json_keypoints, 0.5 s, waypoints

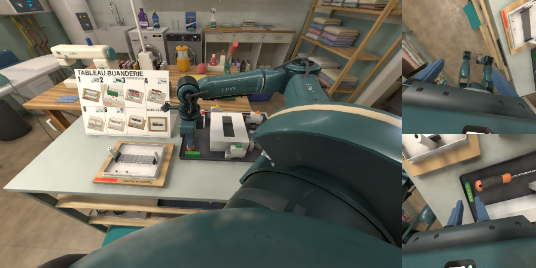R 373 -292 100, 0 1 -100, 62 -78 -1, 28. L 341 161 326, 0 0 -100, 0 -100 0, 110. Base. Head -45 44. Camera 87 -58 496, 51 -51 -70, -71 -71 0
{"right": {"points": [372.9, -292.7, 219.7, 358.1, -273.0, 99.9, 387.9, -310.3, 99.6]}, "left": {"points": [341.4, 160.9, 446.4, 341.4, 95.9, 326.4, 341.4, 225.9, 326.3]}, "base": [0.0, 0.0, 0.000], "head": [-0.787, 0.772]}

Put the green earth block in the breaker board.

{"right": {"points": [368.3, -297.2, 160.2, 353.5, -277.4, 40.4, 384.2, -314.0, 40.0]}}
